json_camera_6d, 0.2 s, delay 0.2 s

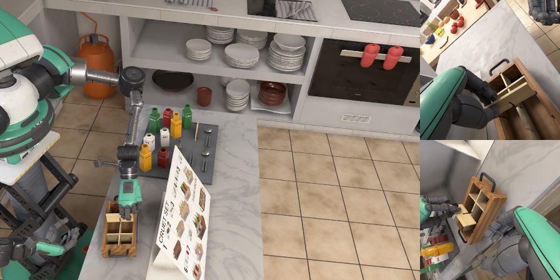R -454 280 1286, 30 -55 78, 56 76 33, 30, tips 15 24 125, 21 70 125, 4 69 125, -12 70 122, -28 72 109. L -289 261 1381, -4 79 61, -10 -61 79, 0, tips 16 -38 124, 25 -52 126, 7 -52 125, -10 -43 56, -22 -42 51. Base. Camera 1232, 9 -75 -66
{"right": {"position": [-0.454, 0.280, 1.286], "rotation": [0.773, -0.341, -0.535, 0.561, 0.761, 0.325], "gripper": 0.030, "thumb": [0.015, 0.024, 0.125], "index": [0.021, 0.070, 0.125], "middle": [0.004, 0.069, 0.125], "ring": [-0.012, 0.070, 0.122], "little": [-0.028, 0.072, 0.109]}, "left": {"position": [-0.289, 0.261, 1.381], "rotation": [-0.994, 0.032, -0.103, -0.101, -0.609, 0.786], "gripper": 0.000, "thumb": [0.016, -0.038, 0.124], "index": [0.025, -0.052, 0.126], "middle": [0.007, -0.052, 0.125], "ring": [-0.010, -0.043, 0.056], "little": [-0.022, -0.042, 0.051]}, "base": [0.000, 0.000, 0.000]}

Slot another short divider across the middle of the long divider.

{"right": {"position": [-0.454, 0.280, 1.286], "rotation": [0.773, -0.341, -0.535, 0.561, 0.761, 0.325], "gripper": 0.030, "thumb": [0.015, 0.024, 0.124], "index": [0.021, 0.070, 0.125], "middle": [0.004, 0.069, 0.125], "ring": [-0.012, 0.070, 0.122], "little": [-0.028, 0.071, 0.109]}, "left": {"position": [-0.290, 0.267, 1.384], "rotation": [-0.995, 0.045, -0.091, -0.099, -0.615, 0.783], "gripper": 0.000, "thumb": [0.017, -0.059, 0.116], "index": [0.021, -0.041, 0.121], "middle": [0.005, -0.043, 0.120], "ring": [-0.011, -0.043, 0.055], "little": [-0.021, -0.041, 0.052]}, "base": [0.000, 0.000, 0.000]}
